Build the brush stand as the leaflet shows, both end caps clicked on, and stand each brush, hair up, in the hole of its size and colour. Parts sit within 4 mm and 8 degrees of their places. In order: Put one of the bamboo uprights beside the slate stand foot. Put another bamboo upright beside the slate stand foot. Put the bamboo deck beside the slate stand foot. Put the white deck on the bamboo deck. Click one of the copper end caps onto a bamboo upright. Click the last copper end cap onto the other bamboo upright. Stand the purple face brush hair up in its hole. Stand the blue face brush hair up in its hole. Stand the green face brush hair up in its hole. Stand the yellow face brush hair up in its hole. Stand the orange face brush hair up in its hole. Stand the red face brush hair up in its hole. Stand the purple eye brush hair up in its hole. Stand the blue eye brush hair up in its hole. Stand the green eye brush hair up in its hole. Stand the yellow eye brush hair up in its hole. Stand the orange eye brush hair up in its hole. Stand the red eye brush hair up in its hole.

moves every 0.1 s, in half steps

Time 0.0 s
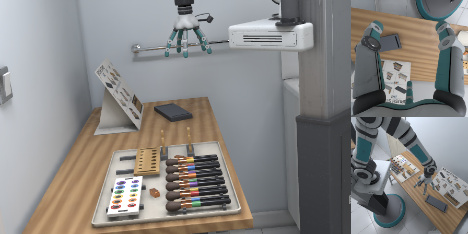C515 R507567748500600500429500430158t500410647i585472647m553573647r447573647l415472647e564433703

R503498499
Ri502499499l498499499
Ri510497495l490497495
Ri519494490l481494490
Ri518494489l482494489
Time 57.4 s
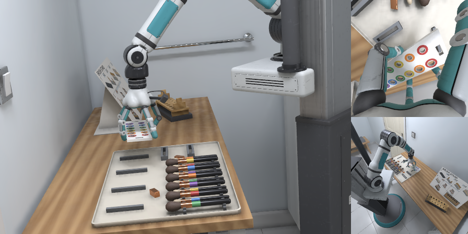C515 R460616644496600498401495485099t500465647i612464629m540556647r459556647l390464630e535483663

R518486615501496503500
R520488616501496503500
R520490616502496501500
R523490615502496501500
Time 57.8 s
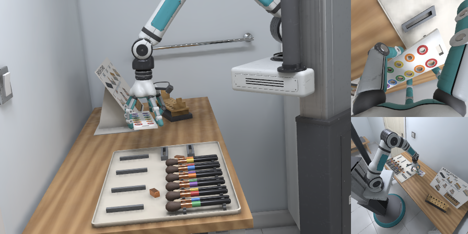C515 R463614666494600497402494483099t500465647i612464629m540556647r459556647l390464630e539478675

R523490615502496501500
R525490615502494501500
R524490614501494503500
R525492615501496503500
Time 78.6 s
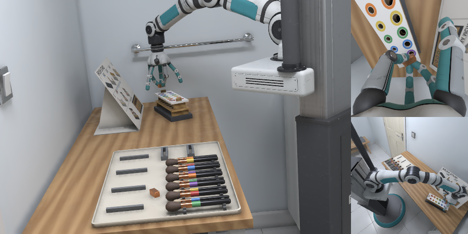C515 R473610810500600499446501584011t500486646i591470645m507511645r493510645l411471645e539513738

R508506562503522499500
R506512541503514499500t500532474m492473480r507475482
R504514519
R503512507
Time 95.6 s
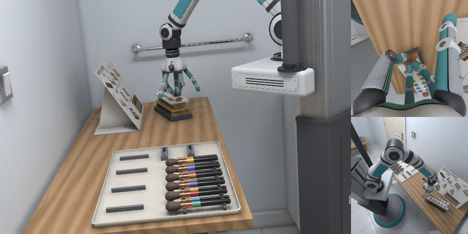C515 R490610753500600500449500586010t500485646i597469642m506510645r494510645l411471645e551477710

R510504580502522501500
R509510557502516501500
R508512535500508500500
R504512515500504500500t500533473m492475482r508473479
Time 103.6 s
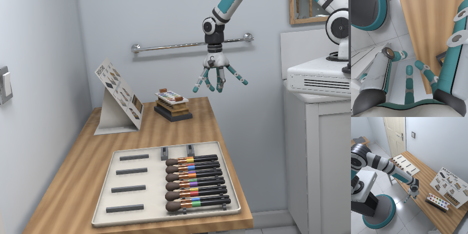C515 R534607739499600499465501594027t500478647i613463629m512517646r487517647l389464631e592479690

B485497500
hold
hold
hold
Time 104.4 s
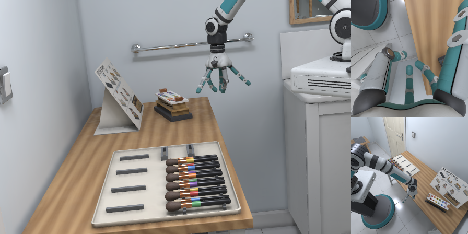C515 R535607736499600499462501592027t500478647i613463629m512517646r487517647l389464631e595479687

R488504440500472500500
R482506417500460500500
R478508395500450500500
R475510381498444499500
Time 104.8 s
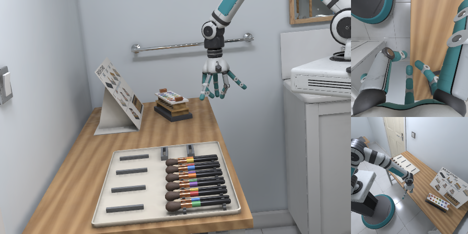C515 R531609717500600499435501576027t500478647i613463629m512517646r487517647l389464631e593476680

R473510374498440499500
R473510374498438499500
R473510374497438501500
R473510374497440501500
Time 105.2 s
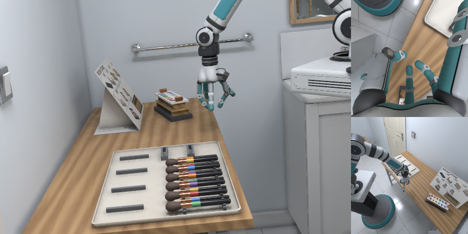C515 R524612690502600498408502539027t500478647i613463629m513517646r487517647l389464631e590475668

R474510375497440501500
R473510374497440501500
R473510374497440501500
R473510374497440501500
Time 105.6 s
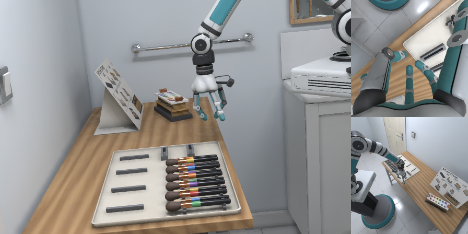C515 R518614662503600499400503495027t500478647i613463629m513517646r487517647l389464631e585476657

R473510374497440501500
R473510374498440499500
R473510374497440501500
R474510375496440499500
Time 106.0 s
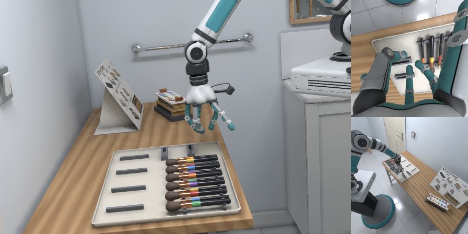C515 R512617635504600499413503452027t500478647i613463629m513517646r487517647l389464631e580480645

R474510375496440499500
R473510374497440501500
R473510374497440501500
R473510374497438501500
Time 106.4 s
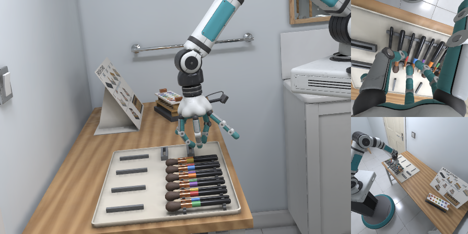C515 R507620611505600500438503421027t500478647i613463629m513517646r487517647l389464631e575487632

R473510374497440501500
R474510375496440499500
R476512384496444499500
R478516395497450501500
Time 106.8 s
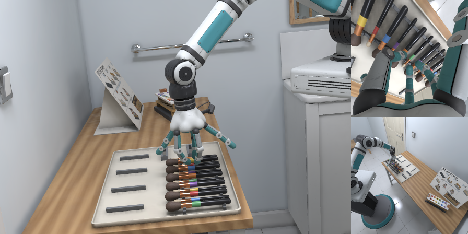C515 R500623582506600500483501401027t500478647i613463629m513517646r487517647l389464631e571498618

R482520417496460502500
R488522443496472502500
R494520469497484501500
R499516487
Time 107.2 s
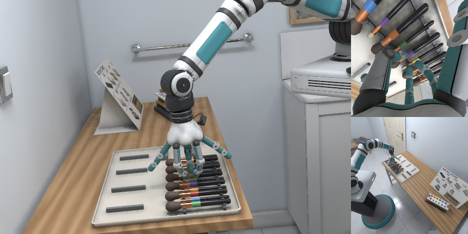C515 R498628570506600500502500400027t500478647i613463629m513517646r487517647l389464631e569507611

hold
hold
hold
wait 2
R501498503
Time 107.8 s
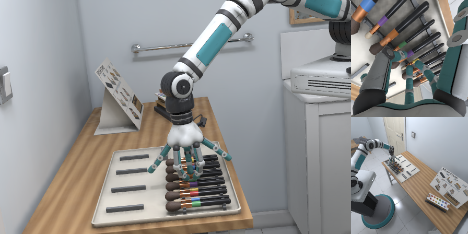C515 R498628570506600500501500400027t500478647i613463629m513517646r487517647l389464631e569508611

R499498504
hold
R502498501
hold
Rt500502500i500500499m502502500r498502500l494498493
Ri491503507
Rt500501500i482506513l494498493
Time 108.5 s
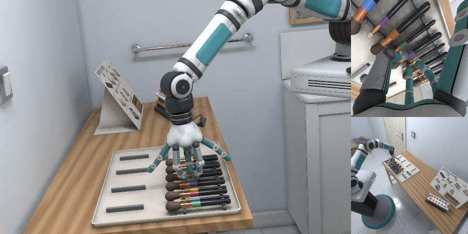C515 R497628571506600500501500400029t500480647i610464631m514519646r486519647l388464629e568508611

Ri482506512l494498494
Ri481506511
Ri480507509l496499496
Ri480507508l499500499
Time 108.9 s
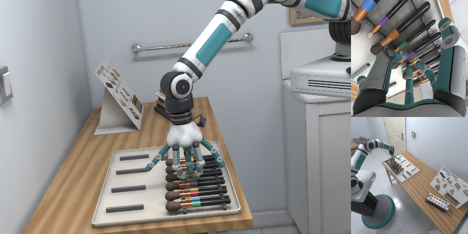C515 R497628571506600500501500400030t500480647i587472646m514519646r485519647l383462625e568508611

Ri479507506
Ri479507504l501500501
Ri479507503
Ri479507501
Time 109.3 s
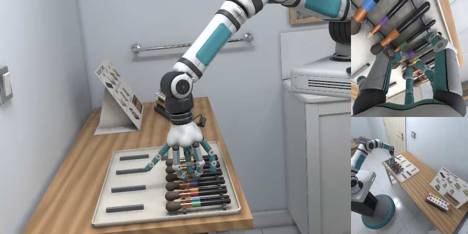C515 R497628571506600500501500400030t500480647i564479652m514519646r485519647l383462625e568508611

Ri479507499
Ri479507498
Rt500504500i501499498m498497500r503497500
Ri482506496
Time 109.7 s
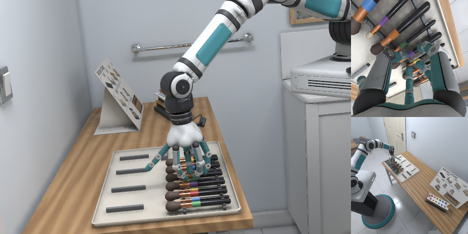C515 R497628571506600500501500400029t500481647i540487651m514519646r486519647l383462625e568508611

Ri485505498
Ri481506494m499499500
Ri481506492
Ri482506491
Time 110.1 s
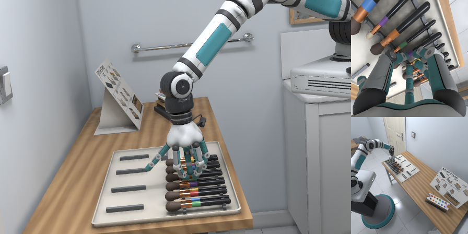C515 R497628571506600500501500400022t500484647i523493647m512517646r488517647l383462625e568508611

Ri483506490
Ri484505488
Ri485505487
Ri486504486
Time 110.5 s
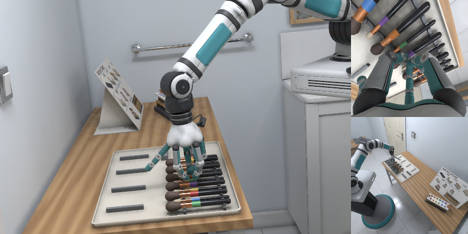C515 R497628571506600500501500400022t500484647i500500632m512517646r488516647l383462625e568508611

Ri487504486
Ri488504485
Ri490503484
Ri494502492
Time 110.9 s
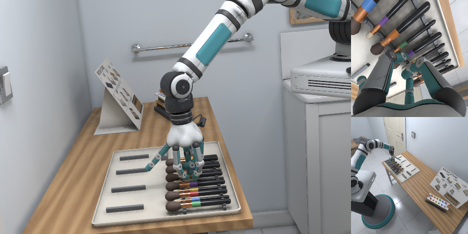C515 R497628571506600500501500400022t500484647i486505616m512517646r488516647l383462625e568508611

Ri495502487
Ri496501489
Ri498501490
Ri500500492
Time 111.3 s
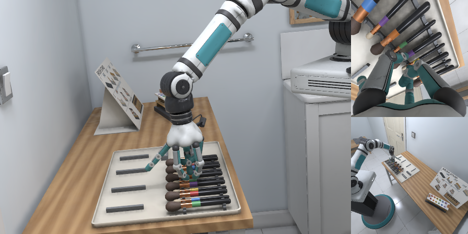C515 R497628571506600500501500400022t500484647i479507600m512517646r488516647l383462625e568508611

Ri501500493
hold
hold
Ri500500499
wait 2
R502506501l498499498
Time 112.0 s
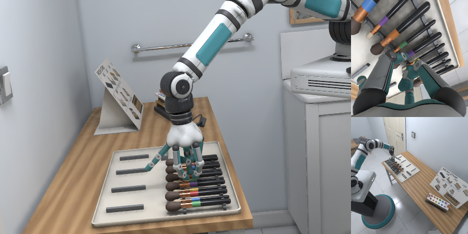C515 R497628571506600500501500400022t500484647i480507594m512517646r488516647l383462625e568508611

R502514501502500501500
R501524503l498499498
R502528501l498500498
R502526501l498500498
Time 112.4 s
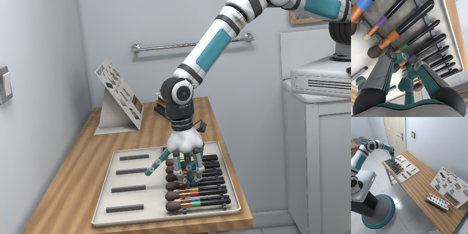C515 R497633571505600501501500400022t500484647i480507594m512517646r488516647l382461623e567511610

R503518502l500500499
R503508502l500500499
Rl501500501
Rl502501502
hold
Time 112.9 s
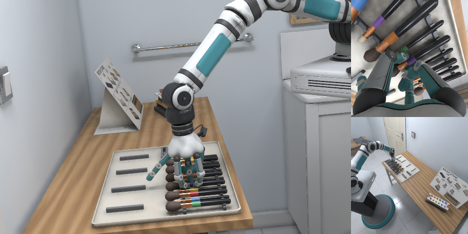C515 R497636571505600500501500400022t500484647i480507594m512517646r488516647l385463627e567512610

Rt500505500m498498500r502497500l502500501
Rl501500501
Rt500505500m498497500l502500501
Rt500505499r502497500
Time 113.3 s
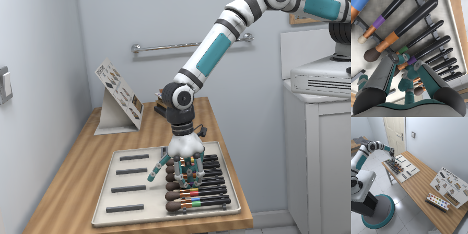C515 R497636571505600500501500400018t500487648i480507594m511515647r489515647l388463629e567512610

Rt500505499m498497500
Rt500506499r501497500
Rm499497500
Rt500507498r500496500
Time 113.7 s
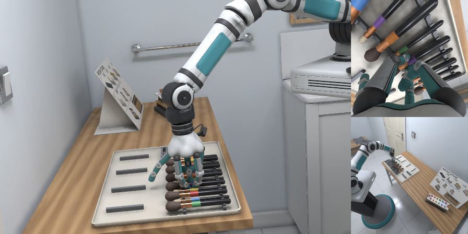C515 R497636571505600500501500400017t500488649i480507594m511515648r490515649l390464630e567512610

Rt500509496
hold
hold
R503494499
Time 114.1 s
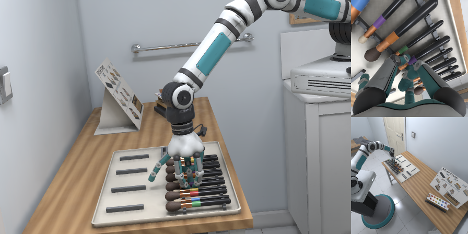C515 R497635571505600500501500400017t500489649i480507594m511516649r489516650l390464630e567512610

R502486501
R502472508501500503500
R501460520504502505500
R499454540507506507500
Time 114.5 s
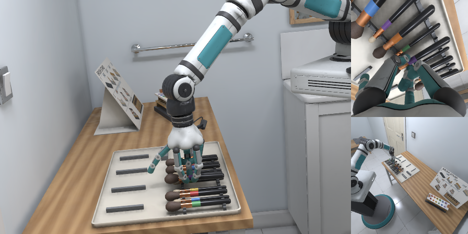C515 R497629574503600502500502400017t500490649i480507594m510517649r489516650l390464630e568508611

R497456564510508510500
R495462589514512515500
R495468606516514519500
R495470613517514521500
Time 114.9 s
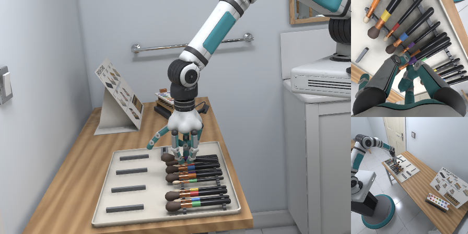C515 R495622594492599512490511401017t500490649i480507594m510517649r489516650l390464630e572497618

R495470616517516521500
R494472615515516520500
R493474616514516519500
R493474616512516518500
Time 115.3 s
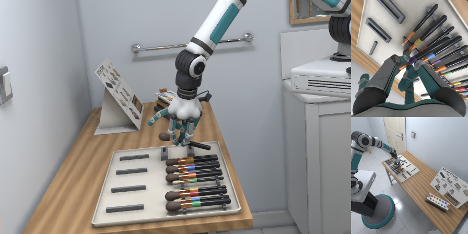C515 R493616619480595523477519405017t500490649i480507594m510517649r489516650l390464630e576488627

R494474618510516517500
R494474618510516517500
R494476618509516518500
R494476615509516518500
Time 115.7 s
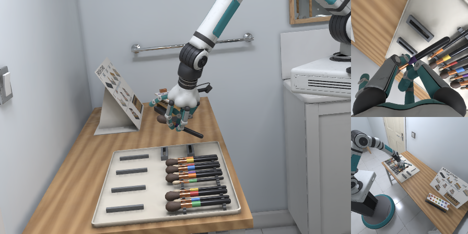C515 R491611644471590532463520409017t500490649i480507594m510517649r489516650l390464630e579482637

R494476615510516517500
R494476618510516517500
R493476616510516517500
R494478618509516516500
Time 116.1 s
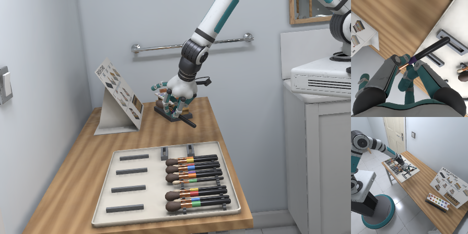C515 R488606670465584542450521416017t500490649i480507594m510517649r489516650l390464630e580480646

R493478616509516516500
R493478616510516517500
R494480615511516515500
R495480616511516515500
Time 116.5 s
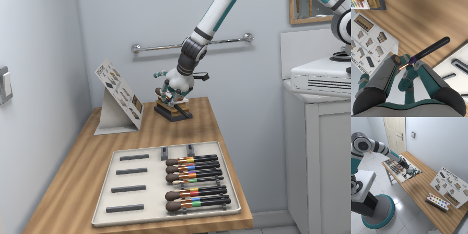C515 R486602695461577551438520424017t500490649i480507594m510517649r489516650l390464630e580480655

R494480618513516516500
R493482616513516516500
R493482616513516516500
R494482615515514517500
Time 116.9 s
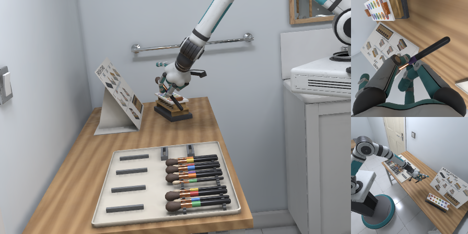C515 R483599721459567562428518433017t500490649i480507594m510517649r489516650l390464630e578483664

R493482616516514519500
R494484618517514517500
R493486616517512517500
R494486615518510520500
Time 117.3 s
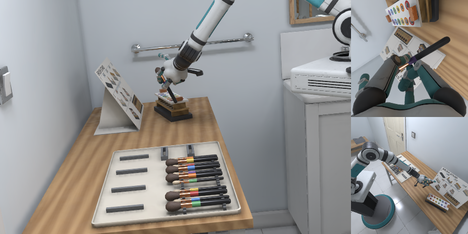C515 R481596747458554573420516442017t500490649i480507594m510517649r489516650l390464630e575489673

R494486615520510521500
R494486618521510522500
R494488618523510523500
R494490618525508524500
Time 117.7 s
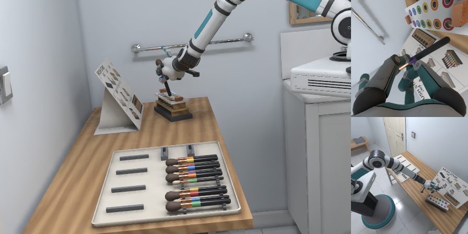C515 R479593773457535583414511451017t500490649i480507594m510517649r489516650l390464630e572499684

R493490616526506525500
R492492611525504527500
R492498604523504526500
R490506588520502521500
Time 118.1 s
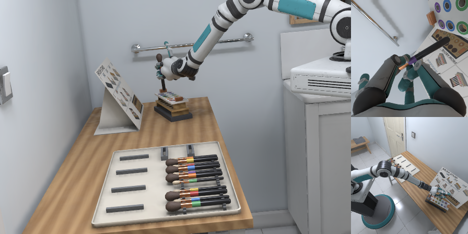C515 R476592796455512589411502455017t500490649i480507594m510517649r489516650l390464630e569516695

R489512572514500515500
R488516553509500508500
R488518535
R491514520
